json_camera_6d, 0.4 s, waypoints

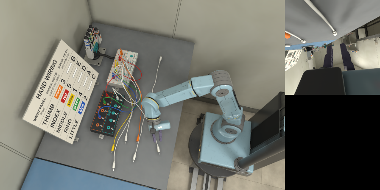R 66 223 1270, 11 96 25, 99 -14 8, 19. Base. Camera 1296, 1 -43 -90
{"arm": {"position": [0.066, 0.223, 1.270], "rotation": [-0.116, -0.239, 0.964, 0.987, -0.138, 0.084], "gripper": 0.019}, "base": [0.000, 0.000, 0.000]}

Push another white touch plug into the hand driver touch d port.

{"arm": {"position": [0.069, 0.236, 1.274], "rotation": [-0.117, -0.240, 0.964, 0.987, -0.138, 0.085], "gripper": 0.019}, "base": [0.000, 0.000, 0.000]}
